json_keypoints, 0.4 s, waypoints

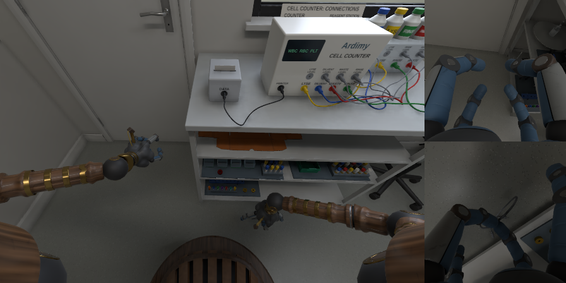R 402 -294 184, 0 0 -100, 100 -1 0, 0, tips 0 -7 164, 116 0 177, 0 10 164, -116 0 177. L 651 307 574, 82 -12 -56, 39 -61 69, 55, tips 0 37 179, 38 0 179, 0 -38 179, -38 0 179. Base. Head 0 50. Camera 111 1 1255, 64 0 -77, 0 -100 0
{"right": {"points": [402.2, -294.8, 304.4, 392.4, -294.3, 184.4, 412.4, -294.6, 184.4], "thumb": [0.0, -6.8, 164.3], "index": [115.6, 0.2, 177.1], "middle": [0.0, 9.7, 164.4], "ring": [-115.6, 0.0, 176.9]}, "left": {"points": [552.7, 321.5, 641.2, 665.4, 284.3, 599.6, 636.0, 330.0, 547.4], "thumb": [0.0, 37.4, 178.7], "index": [37.5, 0.0, 178.6], "middle": [0.0, -37.6, 178.6], "ring": [-38.1, 0.4, 178.7]}, "base": [0.0, 0.0, 0.000], "head": [0.001, 0.874]}

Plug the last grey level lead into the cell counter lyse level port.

{"right": {"points": [395.1, -323.6, 358.7, 384.9, -323.0, 238.7, 405.3, -323.5, 238.7], "thumb": [0.0, -0.7, 159.6], "index": [115.4, 0.2, 176.6], "middle": [0.0, 1.0, 157.6], "ring": [-115.2, 0.0, 177.1]}, "left": {"points": [552.5, 321.4, 641.2, 665.2, 284.3, 599.5, 635.9, 329.9, 547.5], "thumb": [0.0, 37.5, 178.7], "index": [37.8, 0.1, 178.5], "middle": [0.0, -37.0, 178.8], "ring": [-37.8, 0.4, 178.6]}}
